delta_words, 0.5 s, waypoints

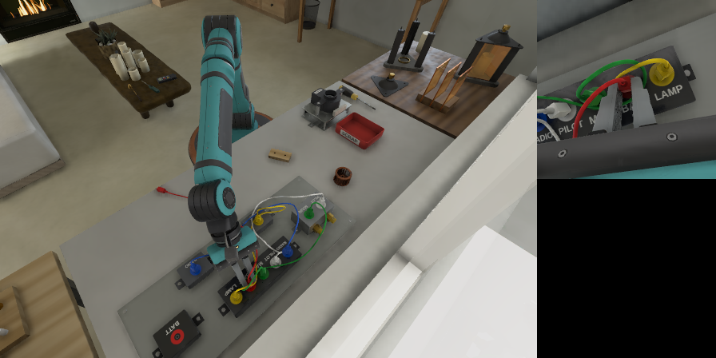R -61 668 218, 31 81 -49, -84 -1 -54, 13. Camera 1533, -1 78 62, 100 1 0

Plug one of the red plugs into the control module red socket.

R down 7 tipaway 1 close 13
